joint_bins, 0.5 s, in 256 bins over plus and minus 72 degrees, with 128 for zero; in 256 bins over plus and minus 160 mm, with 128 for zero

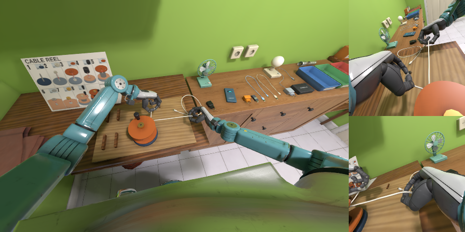R joints 9 49 -44 106 -31 -12 147, 456 -159 894, 32 85 -42, 94 -35 0, 0, tips 18 38 107, 19 51 108, 7 43 72. L joints 50 11 -42 72 65 -74 -20, 504 11 926, -26 -15 -95, -51 86 1, 0, tips 19 -35 107, 19 -54 108, 6 -45 63. Torso joints 369. Base. Camera 118 -14 1414, 55 -11 -83, -20 -98 0

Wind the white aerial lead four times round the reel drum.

128 128 128 128 128 128 128 0 128 128 128 128 128 128 128 128 128 127 144 138 125 141 121 110 0 128 128 128 128 128 128 128 128 128 128 128 128 128
